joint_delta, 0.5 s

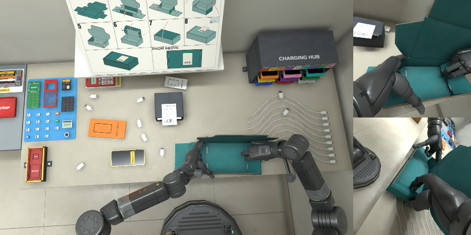R joints 51 36 -35 90 78 -96 -51, 485 -206 870, -1 -15 -99, 6 99 -15, 35, tips 15 27 125, 23 76 125, 6 80 125, -10 37 67, -21 39 58. L joints 68 38 -85 108 38 -39 110, 490 -18 871, -5 -77 -64, -99 -6 16, 96, tips 12 28 115, 23 -130 110, 5 -126 121, -9 -33 68, -20 -34 62. Torso joints 267. Base. Camera 421 125 1984, 22 -1 -98, -6 -100 0

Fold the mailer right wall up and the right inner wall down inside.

R504494491497490500505478t502517495i500498500m501494499r500503494l501500498 L497499498500498502498500t498495502i501500500m500508503r500500499l501499500 B500500500
